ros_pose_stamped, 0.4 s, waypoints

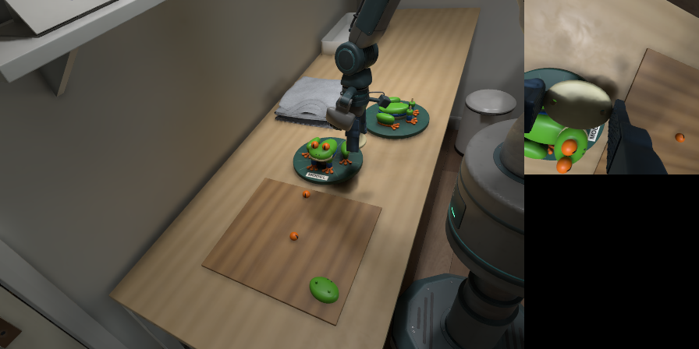R 430 -64 151, 1 14 -99, 9 99 14, 72. Base. Camera 302 673 748, 38 -65 -66, -92 -35 -18
pose: {position: {x: 0.4301, y: -0.0639, z: 0.1507}, orientation: {x: 0.043, y: 0.997, z: 0.068, w: 0.003}}
gripper: {position: 0.0720}
base: {forward: 0.0000, left: 0.0000, turn_left: 0.000}

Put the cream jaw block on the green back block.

pose: {position: {x: 0.3865, y: -0.2093, z: 0.1443}, orientation: {x: 0.039, y: 0.997, z: 0.067, w: -0.002}}
gripper: {position: 0.0682}
base: {forward: 0.0000, left: -0.0002, turn_left: 0.000}
